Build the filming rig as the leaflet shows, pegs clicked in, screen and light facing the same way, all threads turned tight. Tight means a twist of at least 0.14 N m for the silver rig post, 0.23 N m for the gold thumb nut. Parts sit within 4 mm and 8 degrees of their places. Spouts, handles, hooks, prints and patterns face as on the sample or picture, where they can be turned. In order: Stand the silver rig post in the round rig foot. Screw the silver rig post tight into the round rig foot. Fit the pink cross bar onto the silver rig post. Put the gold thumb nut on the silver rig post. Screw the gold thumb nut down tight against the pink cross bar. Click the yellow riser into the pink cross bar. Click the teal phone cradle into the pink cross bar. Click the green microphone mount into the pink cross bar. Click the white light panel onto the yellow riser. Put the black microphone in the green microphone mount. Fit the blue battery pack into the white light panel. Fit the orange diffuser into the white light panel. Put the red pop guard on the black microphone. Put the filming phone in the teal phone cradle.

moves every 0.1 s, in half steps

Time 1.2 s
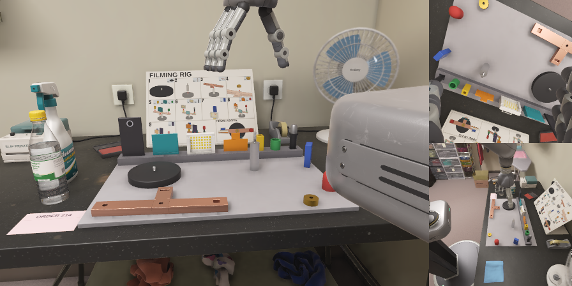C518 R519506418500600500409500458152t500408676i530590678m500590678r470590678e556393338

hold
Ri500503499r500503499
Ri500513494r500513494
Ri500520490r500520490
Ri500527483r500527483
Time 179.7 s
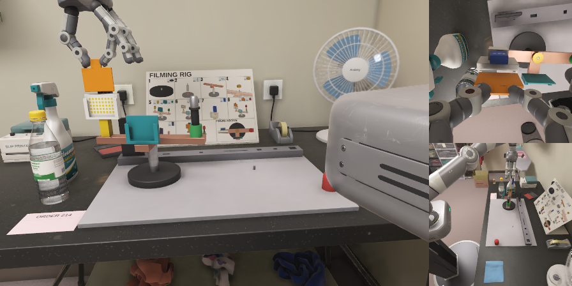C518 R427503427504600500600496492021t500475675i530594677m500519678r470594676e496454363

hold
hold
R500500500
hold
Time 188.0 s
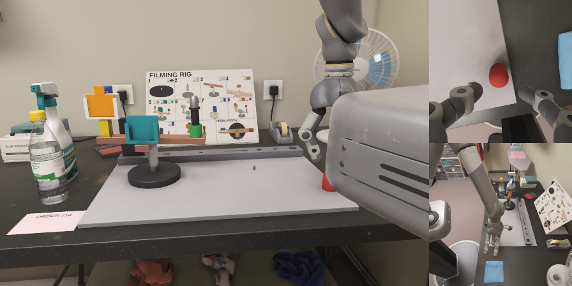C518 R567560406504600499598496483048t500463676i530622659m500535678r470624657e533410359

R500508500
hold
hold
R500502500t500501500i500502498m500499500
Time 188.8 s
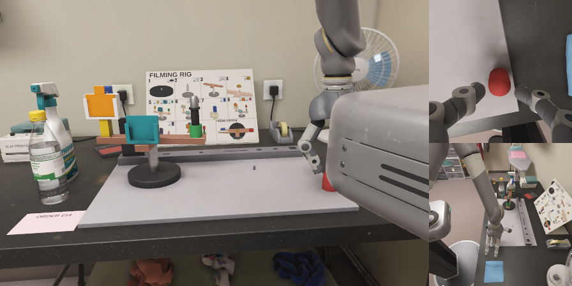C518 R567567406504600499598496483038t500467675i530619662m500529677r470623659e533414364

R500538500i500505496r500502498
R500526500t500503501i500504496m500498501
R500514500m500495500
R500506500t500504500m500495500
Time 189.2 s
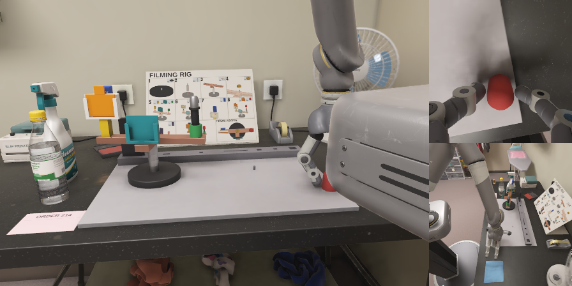C518 R567573406504600499598496483037t500468676i530622659m500529678r470624657e534418369

Rt500505500m500495500
Rt500505500m500495500
Rt500502500m500499500
Rt500504499i500503497m500493498r500498501
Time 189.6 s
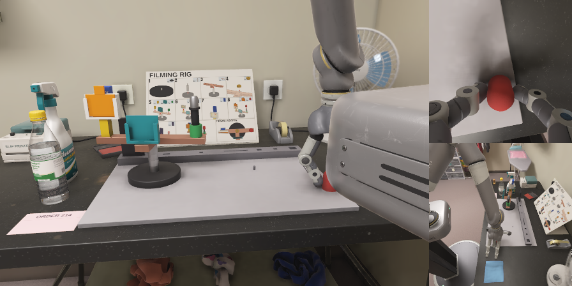C518 R567574406504600499598496483031t500471676i530621661m500526679r470624657e534418369

R500498500t500508497i500499500m500487495r500493506
R500486500t500511496i500495504m500481493r500492506
R494472500i500494505m500483494r500492506
R473460505t500511496i500495504m500482494r500492506
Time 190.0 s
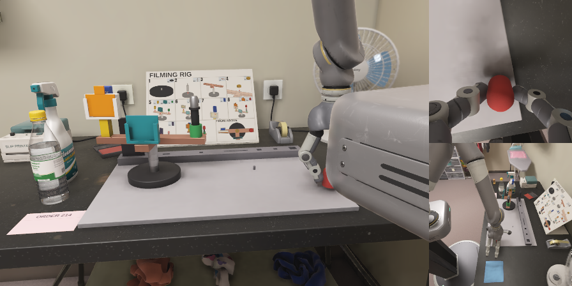C518 R566571406504600499598496483029t500472676i530613667m500524677r470616663e533416367

R447452513i500496503r500492505
R428446518r500492505
R421442520t500511497i500497502r500492505
R417438521r500492504
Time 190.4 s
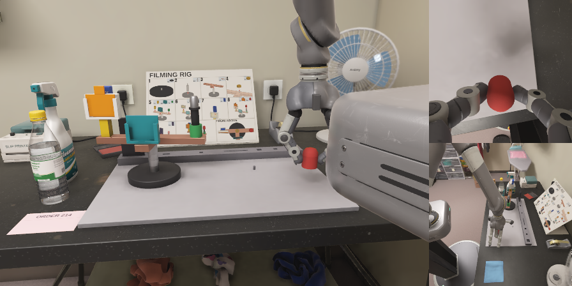C518 R552559409504600499598496483028t500473675i530609670m500524677r470607670e525412354

R416438523r500492504
R416438523r500493504
R417438521
R417438521i500499501r500496503
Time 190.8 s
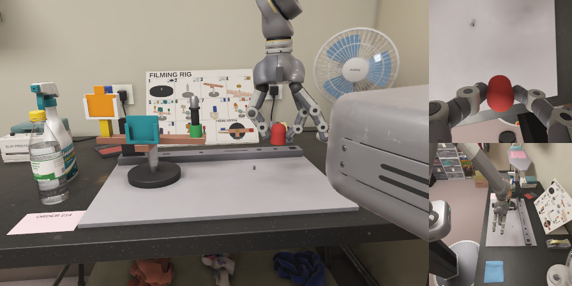C518 R533545414504600499598496483028t500472676i530608670m500524677r470598674e519409342

R416440523497500500500
R416440523
R416440523
R417438521
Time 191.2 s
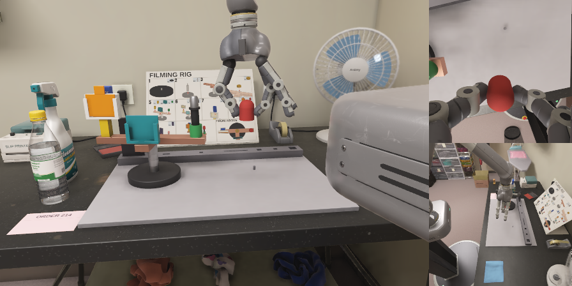C518 R515531418505600498598495482028t500472676i530606672m500524677r470596676e516409336

R417438521
R416440523
R417444521
R420456521
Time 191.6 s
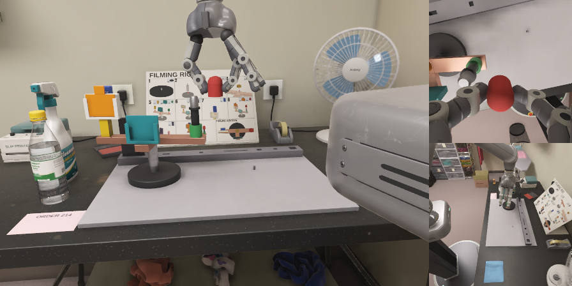C518 R496518423505600498598495482028t500472676i530606672m500524677r470596676e512411335

R428474518
R452500513
R479520505
R496518502500500500500
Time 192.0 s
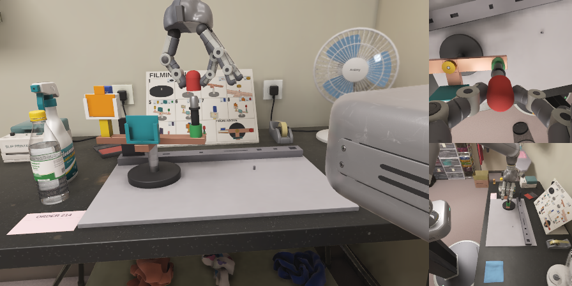C518 R485517425505600498598495483028t500472676i530606672m500524677r470596676e508416337

hold
hold
hold
R500504500
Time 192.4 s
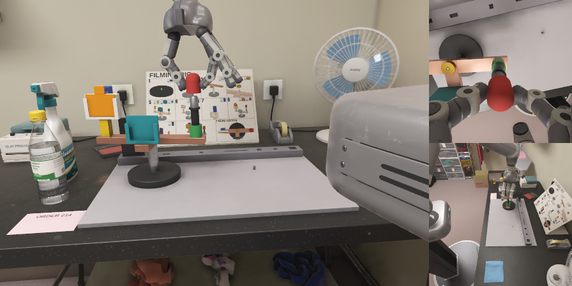C518 R485517425505600498598495482028t500472676i530606672m500524677r470596676e508416337

R500506500503500500500
R501506499
R501506499e493506496
R500508500
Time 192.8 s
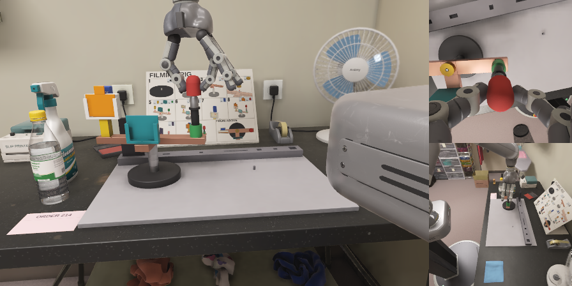C518 R486519425505600499598495482028t500472676i530606672m500524677r470596676e507417336

R500508500
R500508500
R501506499
R500506500
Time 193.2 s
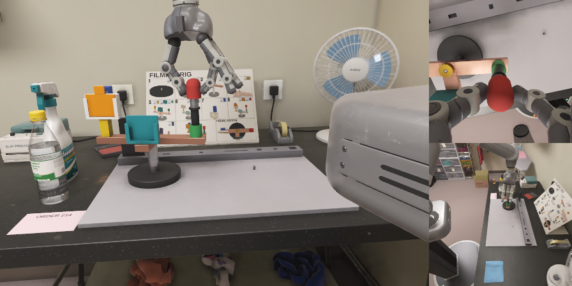C518 R485521425505600499598495482028t500472676i530606672m500524677r470596676e506417336

R500506500
hold
hold
hold
R500506500t500516495i500503498m500476492r500499500
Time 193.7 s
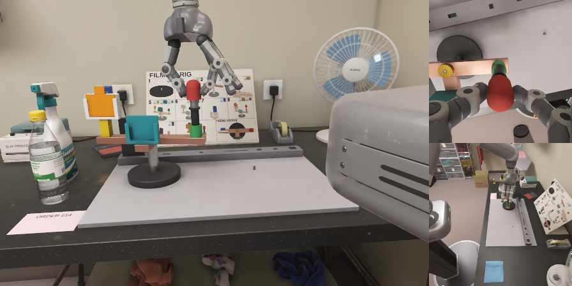C518 R485521425505600499598495482028t500472676i530606672m500524677r470596676e506418336

R500512500t500517494i500502498m500475490
R500516500
R500516500m500475490
R500514500
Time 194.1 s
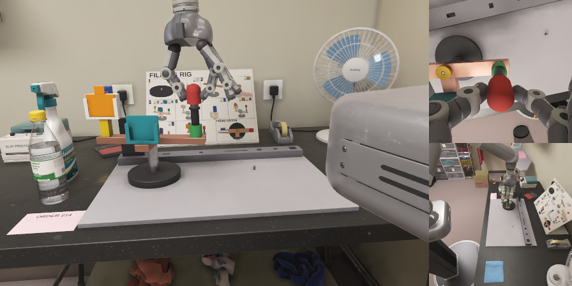C518 R485524425505600499598495482028t500473675i530603674m500524678r470595676e505419337

R500514500
R500516500
R500514500
R499510499
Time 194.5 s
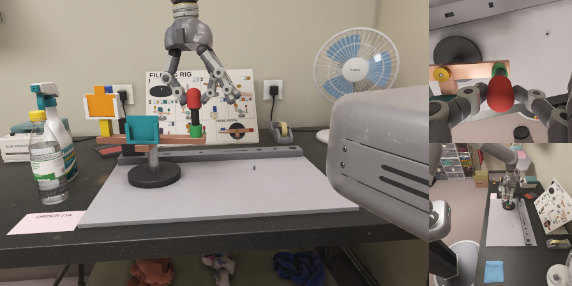C518 R485526425505600499598495482027t500473675i530602674m500524677r470595676e504420337

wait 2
R499504499
R500500500t500512496i500505497m500480493
R500500500t500504499i500502499m500493498
R500498500t500499500i500501500m500501500
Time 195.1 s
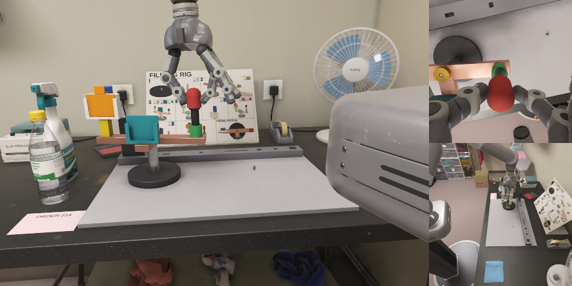C518 R485526425505600499598495482028t500473675i530603674m500525677r470595676e504420337

Rt500498500i500499500m500502500
R500496500t500497500m500503500
R500490500t500496500i500497502m500503500
R500478500t500493500i500510494m500506500r500515492
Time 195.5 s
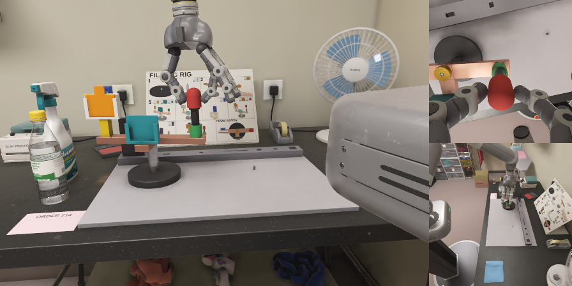C518 R485525425505600499598495482035t500470675i530601674m500528678r470595676e505419337

R500460500t500495500i500515490r500517491
R496446502500498500500t500504500i500521484m500496500r500527482
R479442513500482500500t500505500m500496500
R458452524501464499500t500504499i500509492m500493498r500509493
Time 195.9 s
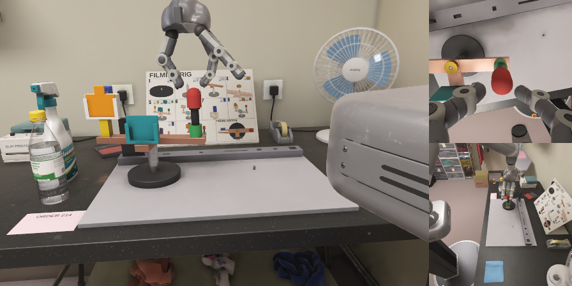C518 R484516425505600500599495485039t500468676i530617664m500530678r470618663e507416336

R443486535504446498500t500502500i500505495m500498500r500503497
R436520539506430500500t500504501i500504496m500497501
R436534542507424501500t500503501r500502498
R436536542507424504500t500504500m500496500
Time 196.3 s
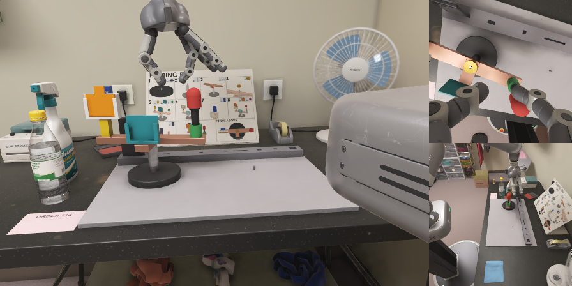C518 R470516434505600506593493536030t500472676i530620661m500525678r470624657e506421343

R436536539507424504500t500501500m500498500
R436536539509424505500t500508497i500503498m500488496r500496503
R435536541507424507500t500503500i500505496m500497500r500501500
R436536542504424507500t500505499i500503497m500493498r500499501
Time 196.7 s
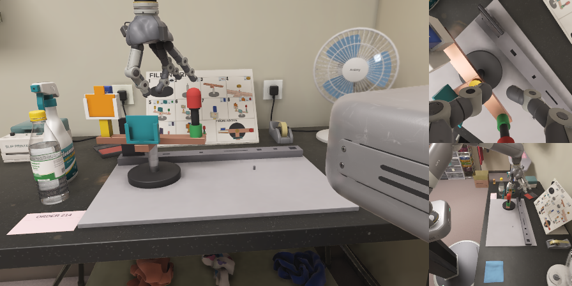C518 R455523443497599511558493581017t500477675i530622659m500517676r470622659e505428353

R438536543503424508500t500500501i500502498m500503502r500502498
R438536543505424510500t500503499i500501499m500495499r500499501
R439536542505434510500t500499501i500505496m500504502r500501499
R442538539502448507500
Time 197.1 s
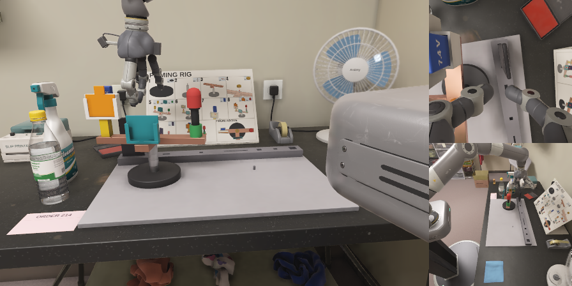C518 R443530451488599509512493599014t500479675i530621660m500516677r470623658e506442367

R459538527500468506500i500502498m500504501
R478532515
R490516505
R499506501501500501500
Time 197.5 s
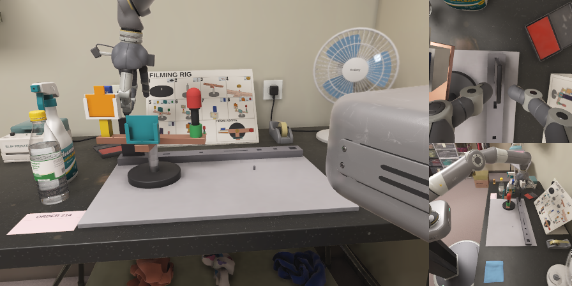C518 R435537456484599506493493599020t500477676i530625657m500520678r470624657e505454373

hold
hold
R500510500
R499524501t500505499i500498501m500493498r500499502
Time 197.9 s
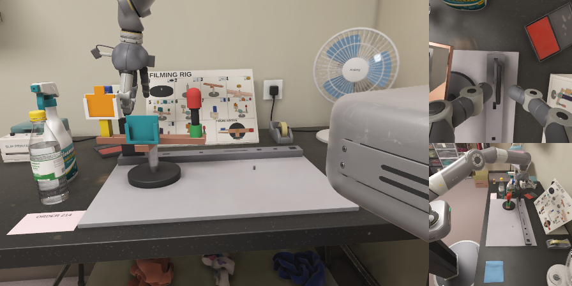C518 R435538456484598507493492599020t500477676i530625657m500520678r470624657e505454373

R500534500t500502500i500500499m500498500r500501500
R500534500t500506498i500498501m500491497r500498502
R500530500t500499500i500502499m500501501r500500499
R500524500500502500500t500503500m500499501
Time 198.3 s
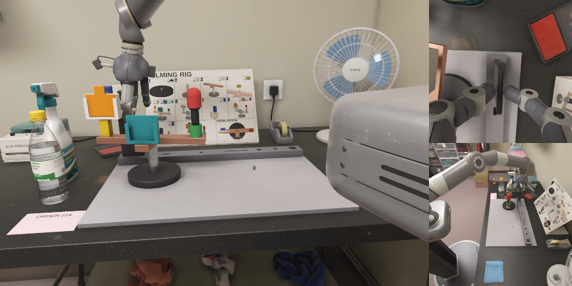C518 R435545456484598507493492599010t500481675i530624657m500514676r470621660e505457374

R500512500t500503501m500499502
R499504499m500496501
Rt500504500m500495500
Rt500505500m500494500
